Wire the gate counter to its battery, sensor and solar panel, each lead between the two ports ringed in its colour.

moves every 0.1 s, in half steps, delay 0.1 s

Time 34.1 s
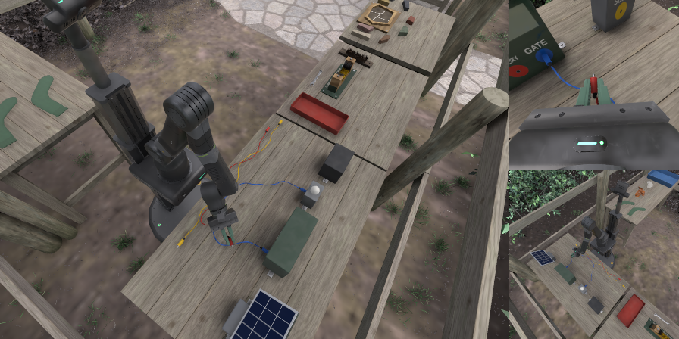C560 R495756313538568437414501449012e465625370

R620504550500450500500
R613508542500452500500
R595512519500464500500
R574514500499478498500
R547512489499488498500
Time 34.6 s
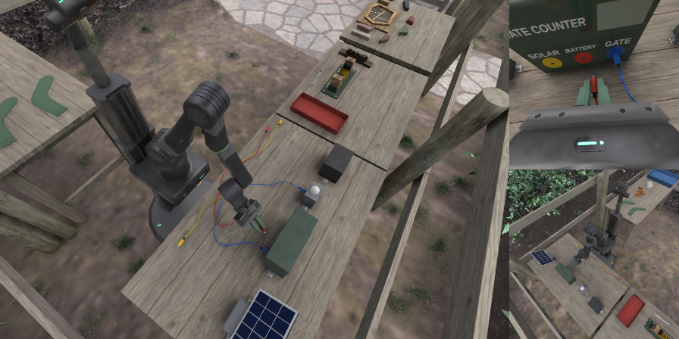C560 R524758323559568457441500419012e475630372

R523506488
R508502492
hold
hold
hold
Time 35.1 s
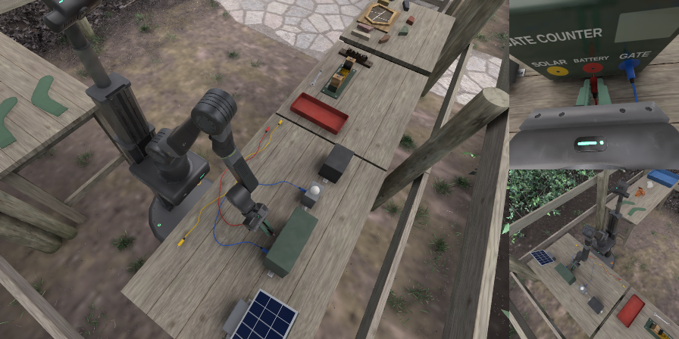C560 R529760321561568459444500417012e477632371

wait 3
R496498500
hold
R498498501
hold
hold
R502502499
R507504497
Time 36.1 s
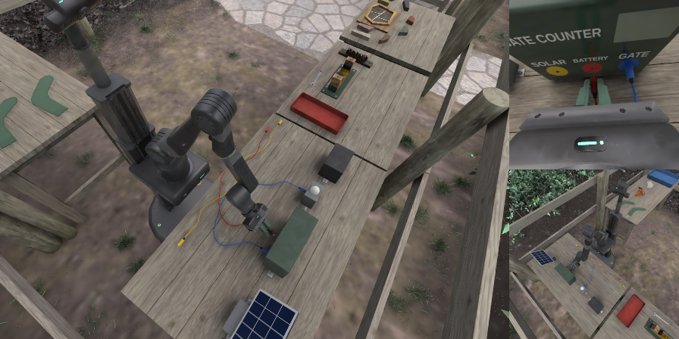C560 R530760321561568459444500417012e477632370

R510504498
R508502499
R507500495
R508498492
R510498492
